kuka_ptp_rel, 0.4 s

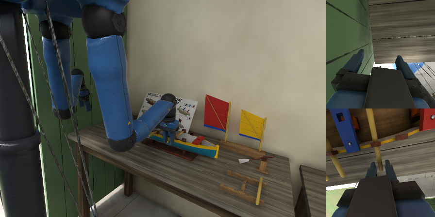R joints -15 6 106 0 -101 0, 487 -111 113, 17 4 -98, 25 -97 0, 28. L joints 57 0 124 9 -113 -52, 304 501 173, 22 7 -97, 1 -100 -7, 94. Torso joints 764. Base. Camera -177 -715 529, 68 68 -26, 72 -69 7

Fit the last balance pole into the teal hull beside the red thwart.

R: PTP_REL {A1 0.22, A2 0.69, A3 1.60, A4 0.04, A5 -2.30, A6 -0.21}
